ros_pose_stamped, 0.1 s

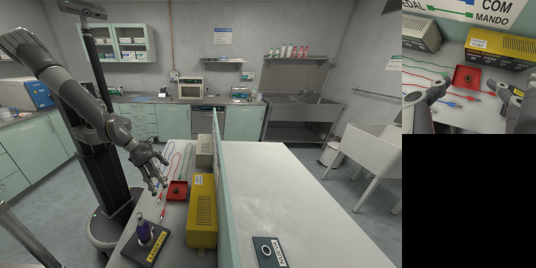R 628 -41 1047, 51 37 -78, 59 -80 1, 79, tips 0 -52 176, 30 125 157, 0 50 178, -30 122 159. Base. Camera 1027 -416 1506, -42 78 -46, 88 48 1
pose: {position: {x: 0.6282, y: -0.0407, z: 1.0468}, orientation: {x: -0.895, y: -0.296, z: -0.319, w: 0.101}}
gripper: {position: 0.0792}
thumb: {thumb_x: 0.0000, thumb_y: -0.0524, thumb_z: 0.1756}
index: {index_x: 0.0303, index_y: 0.1249, index_z: 0.1568}
middle: {middle_x: 0.0000, middle_y: 0.0501, middle_z: 0.1783}
ring: {ring_x: -0.0303, ring_y: 0.1222, ring_z: 0.1593}
base: {forward: 0.0000, left: 0.0000, turn_left: 0.000}

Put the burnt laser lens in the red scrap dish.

pose: {position: {x: 0.6278, y: -0.0410, z: 1.0406}, orientation: {x: -0.894, y: -0.293, z: -0.324, w: 0.106}}
gripper: {position: 0.0800}
thumb: {thumb_x: 0.0000, thumb_y: -0.0529, thumb_z: 0.1757}
index: {index_x: 0.0303, index_y: 0.1242, index_z: 0.1568}
middle: {middle_x: 0.0000, middle_y: 0.0505, middle_z: 0.1783}
ring: {ring_x: -0.0303, ring_y: 0.1258, ring_z: 0.1557}
